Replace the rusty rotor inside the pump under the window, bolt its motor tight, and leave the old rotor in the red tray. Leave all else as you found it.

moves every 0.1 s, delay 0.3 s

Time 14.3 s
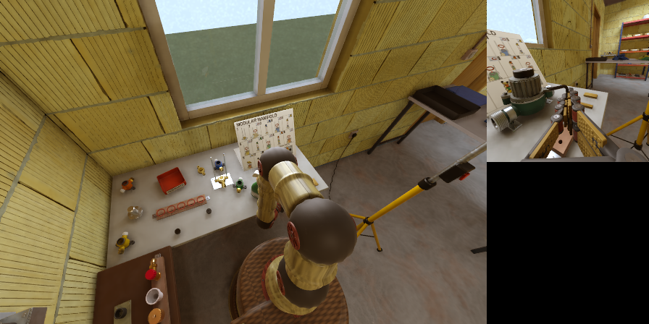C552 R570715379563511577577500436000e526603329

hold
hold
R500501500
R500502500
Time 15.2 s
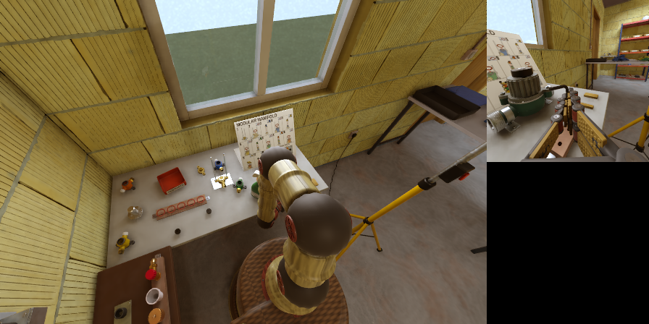C551 R571717380563510577577500436000e526605331

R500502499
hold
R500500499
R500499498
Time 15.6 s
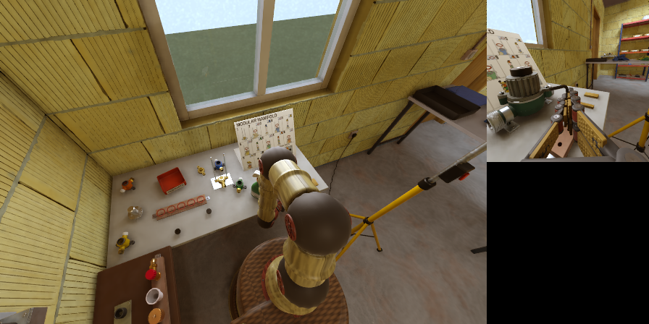C551 R571718381563510577577500436000e527606332

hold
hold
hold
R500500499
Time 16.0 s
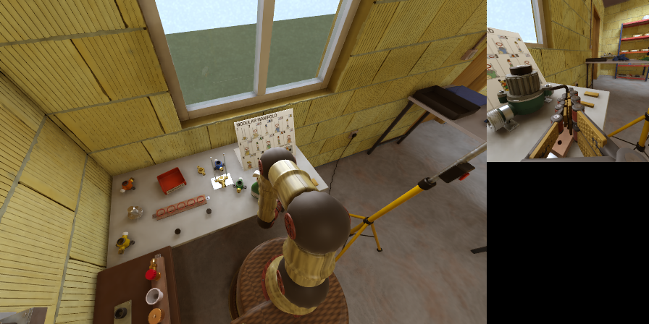C551 R571718381563510577577500436000e526607332

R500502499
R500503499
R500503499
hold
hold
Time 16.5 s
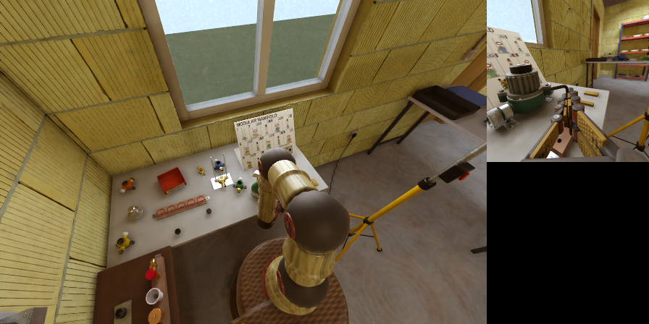C551 R571719381563510577577500436000e526607332

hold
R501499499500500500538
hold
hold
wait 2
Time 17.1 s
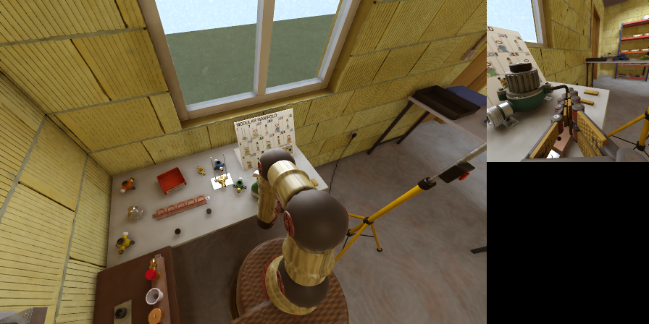C551 R571720381563510577577500436000e526608332

R500499500
hold
hold
hold
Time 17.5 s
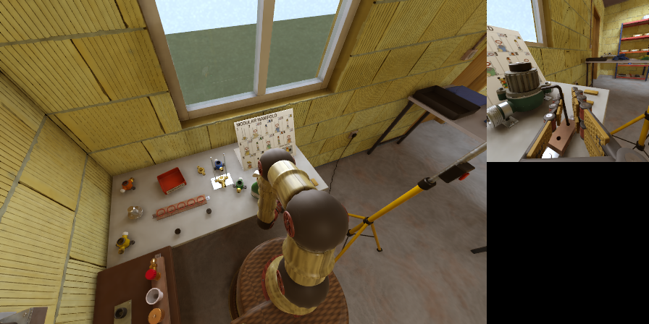C551 R571720380563510577577500436021e526608332

hold
hold
hold
R495497494
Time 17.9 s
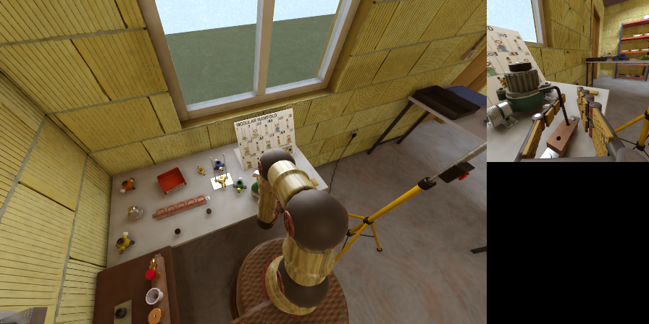C551 R571720381563510577577500436041e526609333

R490496486
R484495479
R482494475500500501500
R482489474499500505500
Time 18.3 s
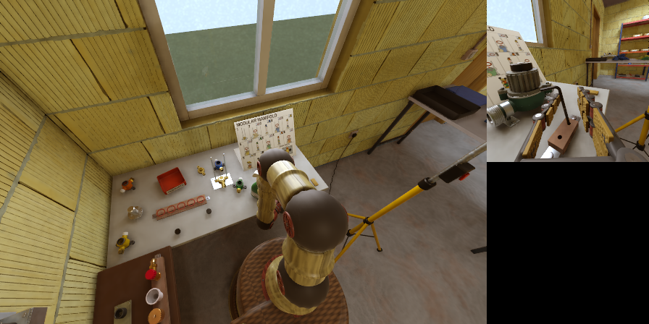C552 R569720379563510577577500436043e525608332

R486483475497501510500
R496475482495503517500
R505470488493505523500
R511466492492508526500
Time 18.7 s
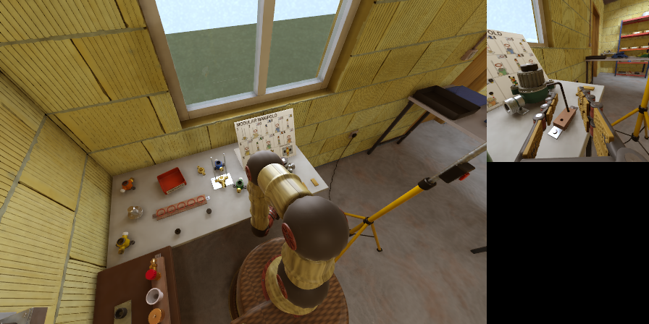C552 R563717370563514577577503437044e517605327

R512464492491510528500
R511466494491512529500
R508471497491514529500
R505480503492518529500
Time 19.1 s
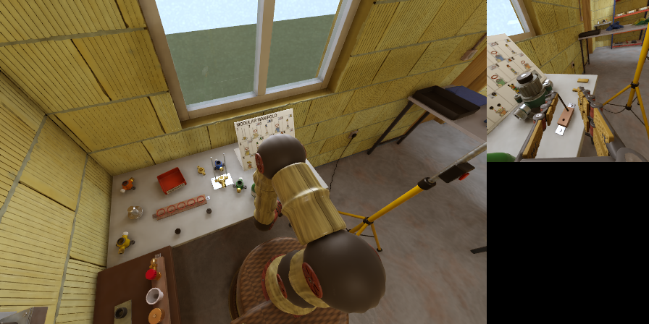C551 R564705365560540569568519430044e522577315

R502489509492521530500
R499497515493524529500
R498502518493525526500
R497504518493525522500
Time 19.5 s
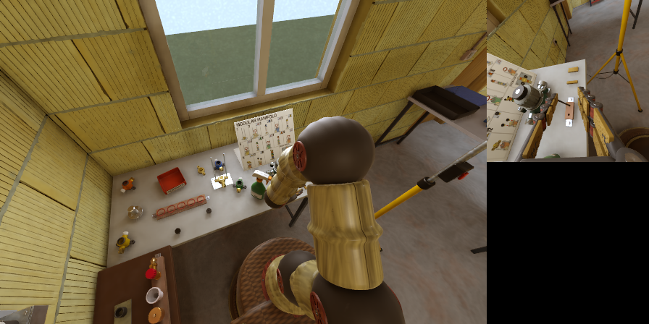C551 R566696365550570551540533415044e534550297

R497504515493522518500
R498503512494520515500
R498503510495519513500
R498503510494519511500
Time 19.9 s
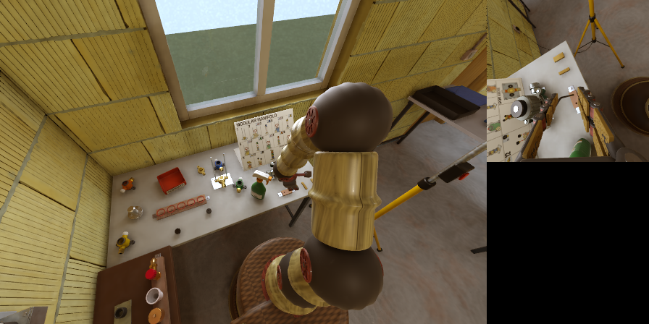C551 R564697371536589528497531405044e539542303

R497504510493519510500
R497504512492520510500
R497503511492520510500
R496503511491520509500
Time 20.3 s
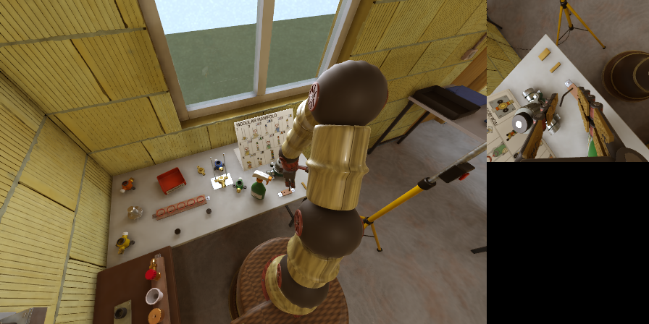C551 R563699376525596511467520408044e542540316

R496502508492517507500
R497501504496510504500
R499499500
hold
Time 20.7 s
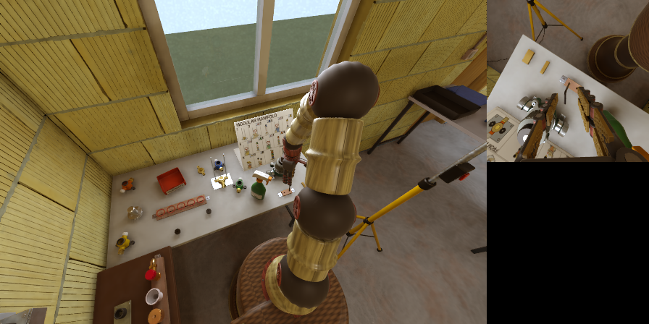C552 R562701381513599494441503419044e546544325

hold
hold
hold
R499499499
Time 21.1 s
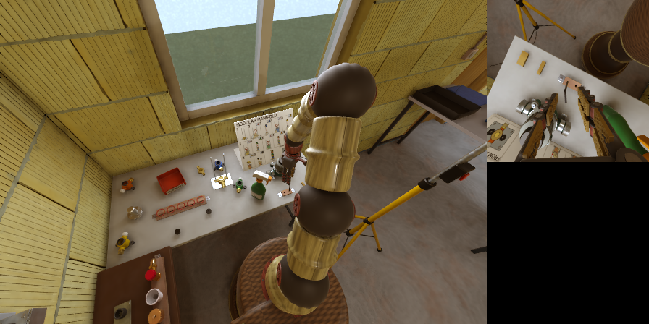C552 R562701381511599491437500423044e547546328

R498498499
hold
hold
hold
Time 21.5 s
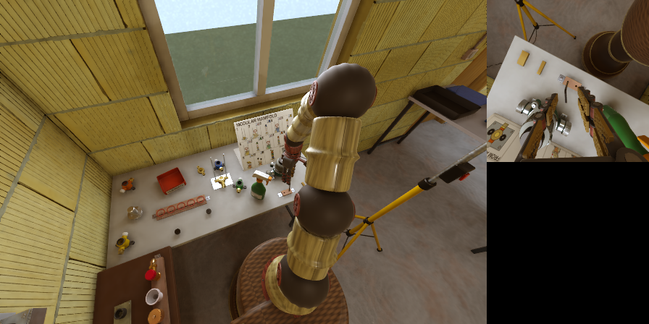C552 R562702381511599491437500423044e547546327

R501504501497500501474
R502509502495500501500
R503514503494500501500
R503515502495500501500
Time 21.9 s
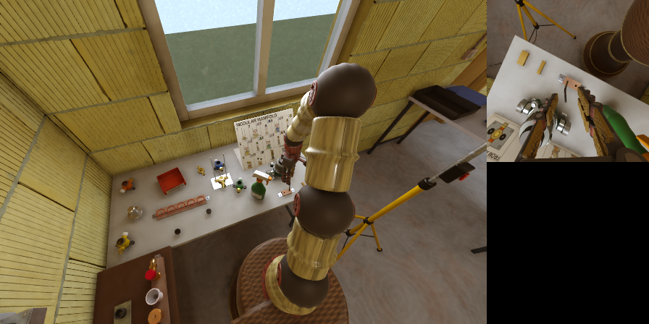C552 R561701381511599491437500422044e547546327

R502514499
R501512497
R501510496500500500500
R501508497
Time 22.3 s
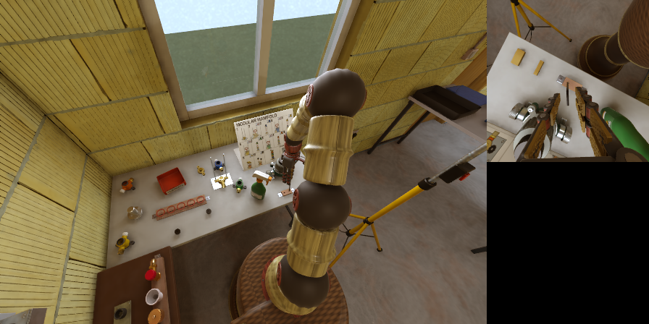C552 R563708383509598483437492423030e548552334

R500505499
hold
hold
hold
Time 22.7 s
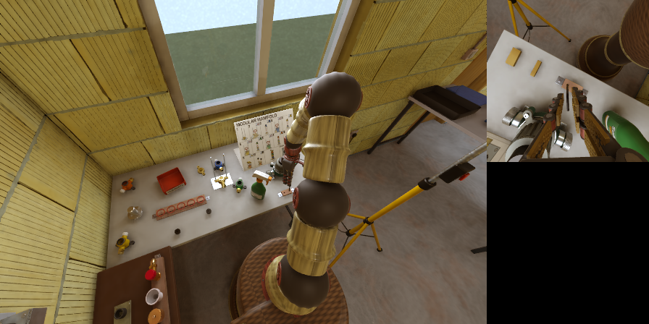C552 R563712382509598483437492423018e549555338

R500498498
hold
R500498498
hold
hold
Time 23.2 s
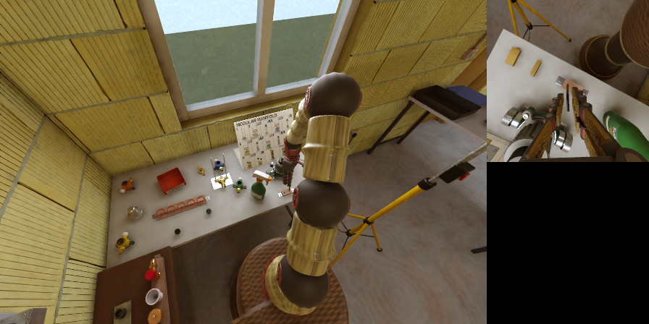C552 R563713382509598483437492423018e550555338

R500498498500500500482
hold
hold
hold
R499498499
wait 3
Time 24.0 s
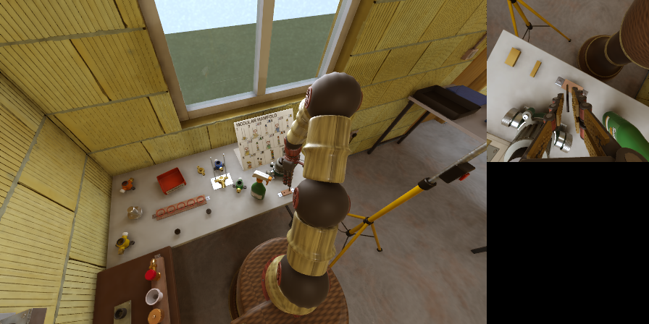C552 R563712382509598483437492423015e550555338

hold
hold
hold
hold
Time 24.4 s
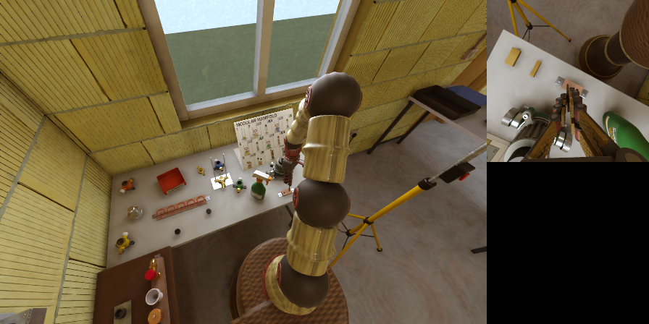C552 R563712382509598483437492423004e550555338

hold
hold
R499492499
R498485500
R498476501
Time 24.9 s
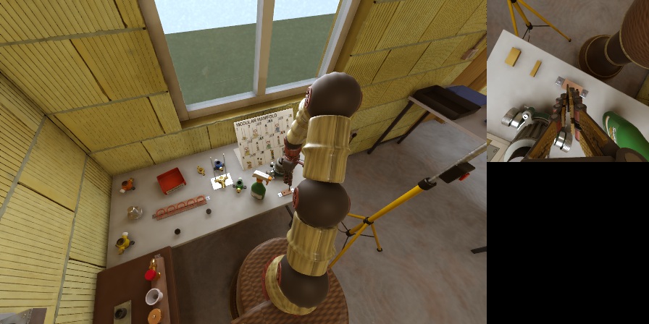C552 R563712382509598483437492423004e550555338

R499469500
R500459499
R501454501501502500500
R504460512503509501500
